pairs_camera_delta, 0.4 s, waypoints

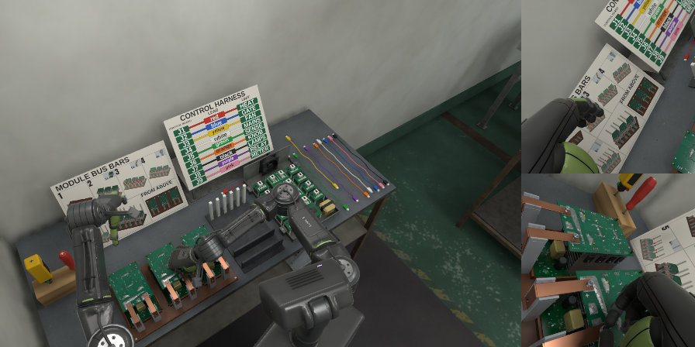R -267 337 1298, -6 60 80, -98 -17 5, 0, tips 18 36 106, 19 54 108, 6 44 68, -10 42 60, -21 41 54. L -406 139 1096, -4 63 77, 8 78 -63, 96, tips 15 22 118, 21 -115 119, 4 -115 120, -13 -116 116, -28 -113 96. Base. Camera 1339, 5 -63 -78

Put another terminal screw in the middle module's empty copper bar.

R: position x=+0 y=+1 z=+2 grip=+6 thumb thumb_x=+0 thumb_y=-6 thumb_z=+0 index index_x=-1 index_y=+8 index_z=+0 middle middle_x=+0 middle_y=+0 middle_z=+1 ring ring_x=+1 ring_y=+0 ring_z=+0 little little_x=+0 little_y=+0 little_z=+0 | L: position x=+0 y=+0 z=+0 rotation rx=+0.0 ry=+0.0 rz=+0.0 thumb thumb_x=+0 thumb_y=+0 thumb_z=+0 index index_x=+0 index_y=+0 index_z=+0 middle middle_x=+0 middle_y=+0 middle_z=+1 ring ring_x=+0 ring_y=+0 ring_z=+0 little little_x=+0 little_y=+0 little_z=+0 | base forward=+0 left=+0 turn_left=+0.0
